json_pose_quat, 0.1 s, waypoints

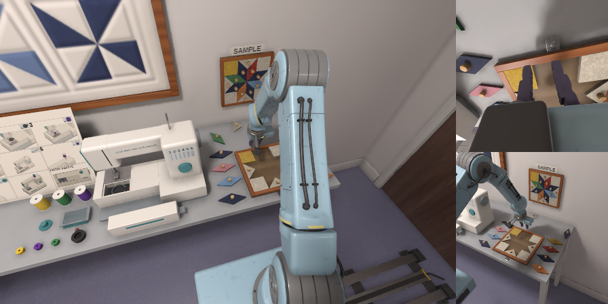R 614 -110 58, 22 0 -98, -2 -100 -1, 27. Camera 16 164 717, 65 -18 -74, -27 -96 0
{"arm": {"position": [0.614, -0.110, 0.058], "rotation": [0.001, -0.994, 0.012, -0.111], "gripper": 0.027}}

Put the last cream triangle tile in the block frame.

{"arm": {"position": [0.700, -0.097, 0.057], "rotation": [0.002, -0.987, 0.004, -0.162]}}
